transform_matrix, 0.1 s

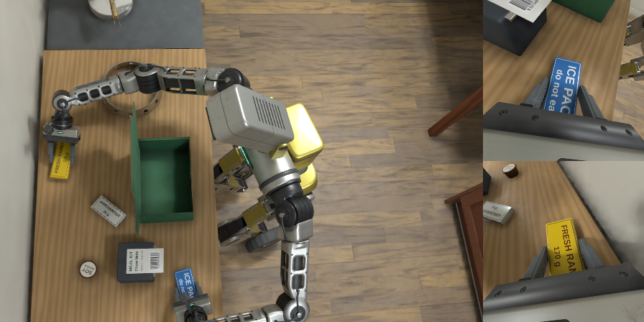R 639 -281 18, 37 66 -65, 88 -48 0, 58. L 412 287 18, -9 -67 -73, -99 14 0, 58. Base. Camera 476 385 1650, -24 -25 -94, -91 41 12
right matrix: 0.315 0.875 0.367 0.639 0.574 -0.484 0.661 -0.281 0.756 0.002 -0.655 0.018; gripper: 0.058
left matrix: -0.100 -0.991 -0.094 0.412 -0.726 0.137 -0.674 0.287 0.680 0.001 -0.733 0.018; gripper: 0.058
base: 0.000 0.000 0.000

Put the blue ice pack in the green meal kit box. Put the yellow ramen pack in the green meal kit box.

right matrix: 0.316 0.875 0.366 0.639 0.574 -0.484 0.661 -0.281 0.755 0.001 -0.655 0.018; gripper: 0.056
left matrix: -0.098 -0.991 -0.094 0.413 -0.727 0.136 -0.673 0.287 0.680 0.002 -0.733 0.018; gripper: 0.056
